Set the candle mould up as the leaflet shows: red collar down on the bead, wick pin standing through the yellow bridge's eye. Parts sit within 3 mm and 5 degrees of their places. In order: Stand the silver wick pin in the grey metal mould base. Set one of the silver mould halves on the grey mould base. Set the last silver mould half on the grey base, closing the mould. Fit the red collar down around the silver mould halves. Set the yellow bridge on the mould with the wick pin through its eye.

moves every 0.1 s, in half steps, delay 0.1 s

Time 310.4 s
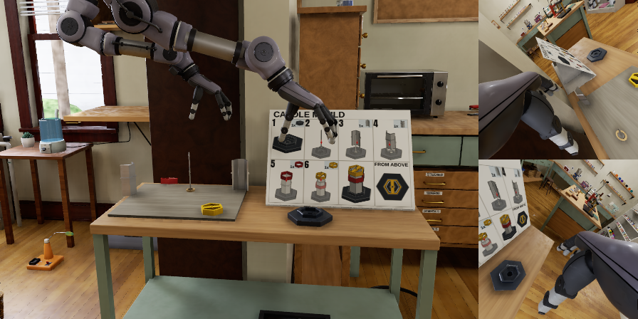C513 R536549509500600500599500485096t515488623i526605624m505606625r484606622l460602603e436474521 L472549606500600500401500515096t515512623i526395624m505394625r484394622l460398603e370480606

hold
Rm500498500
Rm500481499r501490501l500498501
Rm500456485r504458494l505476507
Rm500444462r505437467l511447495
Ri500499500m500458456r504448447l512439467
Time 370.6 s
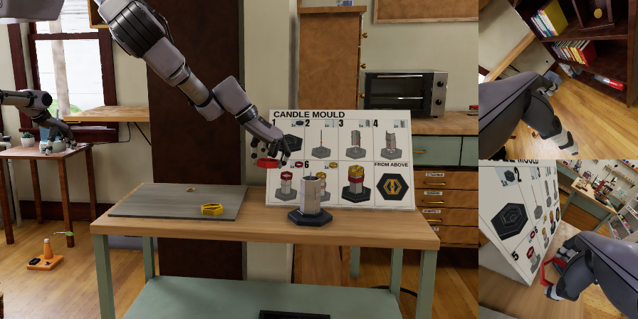C513 R519572547501599517596504473052t515510624i523578626m505578625r488543556l472540551e444485493 L328585657500600500452500412096t515512623i526395624m505394625r484394622l460398603e293516562

R582474430502544494500
R572480437502538494500
R554500454501528496500
R534524470499520497500
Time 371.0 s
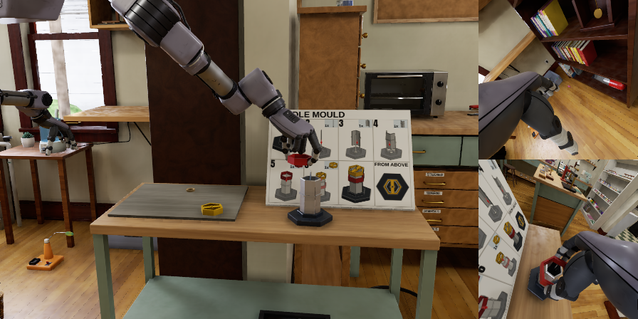C513 R538566531511598517582501443052t516510624i523578626m505577625r488543556l472540551e451481496 L328585657500600500452500412096t515512623i526395624m505394625r484394622l460398603e293516562

R513538487
R501540498
R498526503
hold
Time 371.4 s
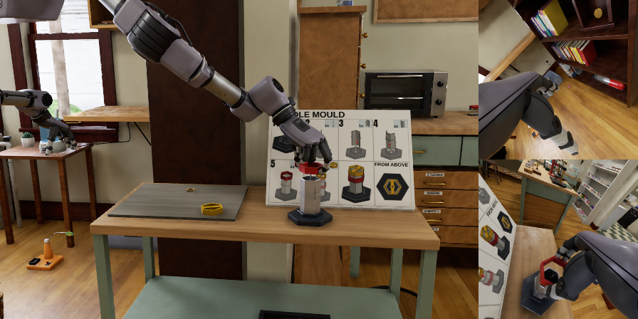C513 R543572527513598516577501436052t516510624i523578626m505577625r488543556l472540551e449491504 L328585657500600500452500412096t515512623i526395624m505394625r484394622l460398603e293516562

hold
hold
hold
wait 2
R498504499498500499500
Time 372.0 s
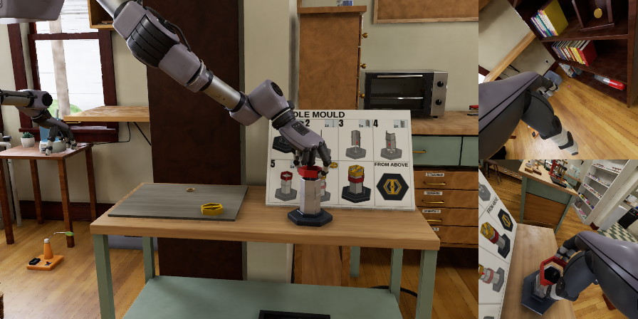C513 R543574527513598516577500436052t516510624i523578626m505577625r488543556l472540551e448492505 L328585657500600500452500412096t515512623i526395624m505394625r484394622l460398603e293516562

R498510499499500497500t500513499
R497512501499500497500
R500512500
R500510500
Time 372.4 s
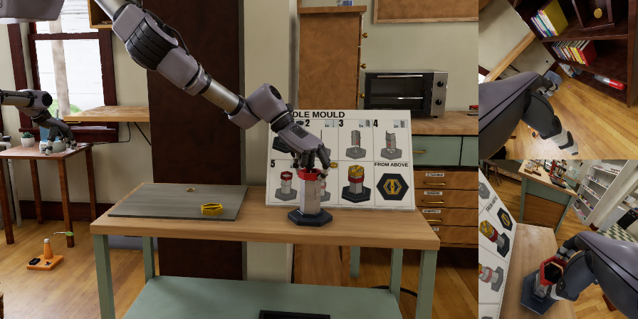C513 R542576527515598515577499436052t515510624i523578626m505577625r488543556l472540551e447494506 L328585657500600500452500412096t515512623i526395624m505394625r484394622l460398603e293516562

R500512500
R500516500
R500522500
R500526500
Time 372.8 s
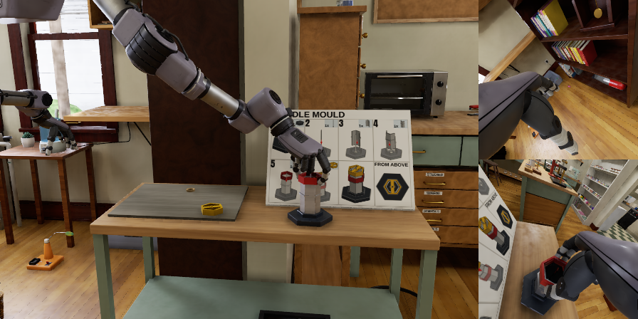C513 R542579527515598515577499436052t515510624i523578626m505577625r488543556l472540551e446496509 L328585657500600500452500412096t515512623i526395624m505394625r484394622l460398603e293516562

R500528500
R500528500
R500526500
R500516500
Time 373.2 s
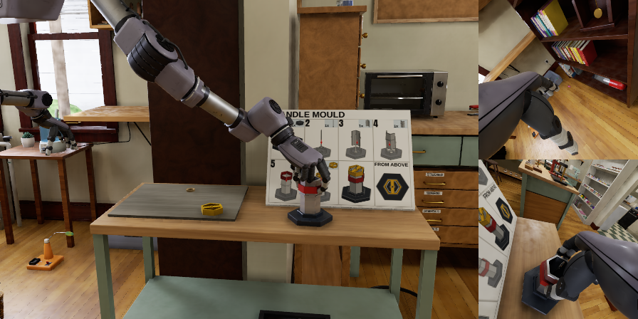C513 R542585527514598515577499436052t515510624i523578626m505577625r488543556l472540551e446501515 L328585657500600500452500412096t515512623i526395624m505394625r484394622l460398603e293516562

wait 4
Rt500506500i500497500m500497500
Rt501500500i500499500m500499500
Rt500499500i500501500m500501500
hold
Rt499500500i500501500m500501500
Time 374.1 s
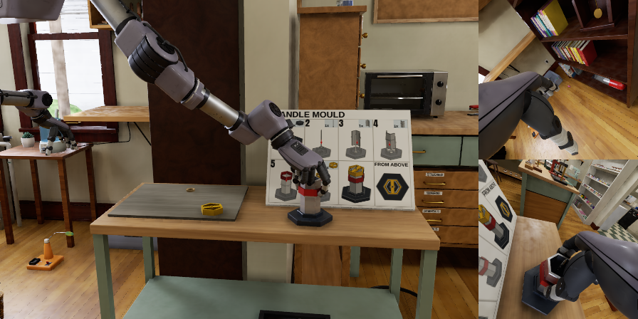C513 R542586527515598515577499436056t515508624i523579626m505579626r488543556l472540551e445502517 L328585657500600500452500412096t515512623i526395624m505394625r484394622l460398603e293516562

Rt500499500i500502500m500501500
Rt500495500i501506500m500506500
Rt500493500i501510500m500510500r500498504l500499504
Rt500495500r500499505l501497505
Rt500499500i500504500r500499505l501498506
Rr500499506l500499504
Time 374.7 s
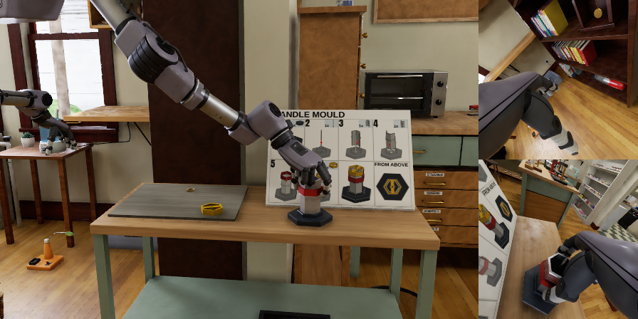C513 R542586527515598515577499436070t515503624i524588626m505588626r488541559l473539554e445502517 L328585657500600500452500412096t515512623i526395624m505394625r484394622l460398603e293516562

Rt500502500l500500503
R500492500t500501500r500499504l500500502
R500478500
R501462498l500500501
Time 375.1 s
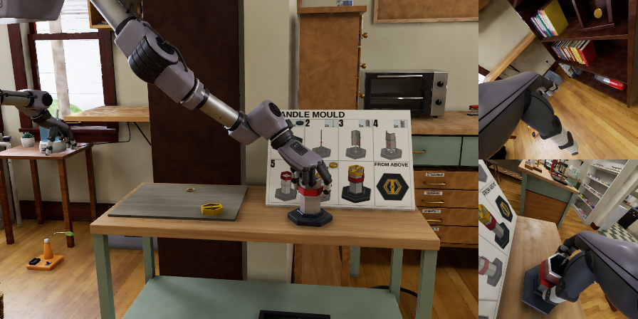C513 R542586527515598515577499436070t515504624i524589626m505589626r489540565l473538558e445502516 L328585657500600500452500412096t515512623i526395624m505394625r484394622l460398603e293516562

R501450498
R491444496
R471446490499502502500
R439470484497504505500
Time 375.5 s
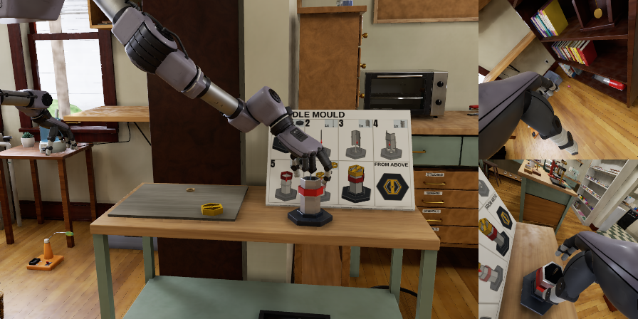C513 R542576527515598515577498436070t515504624i524589626m505589626r489540566l473538559e447494505 L328585657500600500452500412096t515512623i526395624m505394625r484394622l460398603e293516562

R406512479495504508500
R382538482493506510500
R378546492493508510500
R383546507495508508500
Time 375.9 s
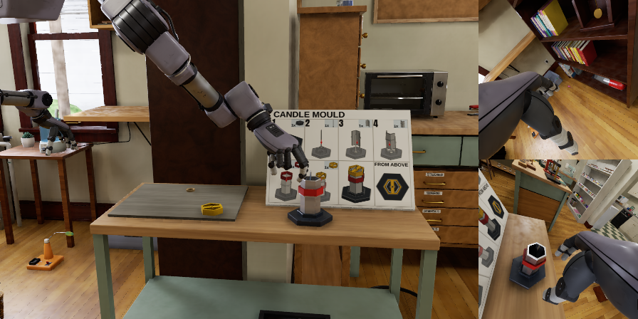C513 R523576523512599510574498433070t515504624i524589626m505589626r489540566l473538559e443485492 L328585657500600500452500412096t515512623i526395624m505394625r484394622l460398603e293516562

R386546521495506508500
R386546535493506510500
R390546550493508510500
R404542559495506508500
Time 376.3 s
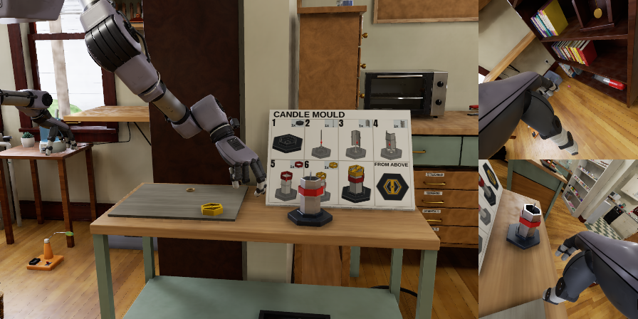C513 R497585526506600505570499429070t515504624i524589626m505589626r489540566l473538559e427496490 L328585656500600500452500412096t515512623i526395624m505394625r484394622l460398603e293516562

R421534558496506507500
R443526546497504505500
R460518536497502505500
R476512522
